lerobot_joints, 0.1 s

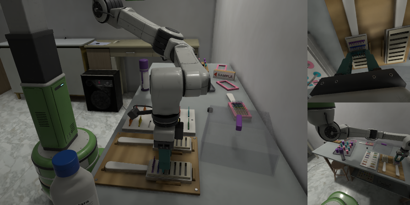R joints 30 72 79 52 -69 -87 -81, 642 -536 911, 0 0 -100, 0 100 0, 42. Torso joints 477. Base. Camera 690 -987 1314, -15 88 -45, 99 15 -3
{"j1.pos": 29.9, "j2.pos": 71.5, "j3.pos": 79.2, "j4.pos": 52.0, "j5.pos": -69.0, "j6.pos": -87.1, "j7.pos": -80.7, "grip.pos": 44, "t1.pos": 476.5, "forward.pos": 0.0, "left.pos": 0.0, "turn_left.pos": 0.0}

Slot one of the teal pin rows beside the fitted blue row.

{"j1.pos": 30.0, "j2.pos": 71.2, "j3.pos": 79.2, "j4.pos": 51.6, "j5.pos": -68.7, "j6.pos": -86.7, "j7.pos": -80.5, "grip.pos": 40, "t1.pos": 476.5, "forward.pos": 0.0, "left.pos": 0.0, "turn_left.pos": 0.0}
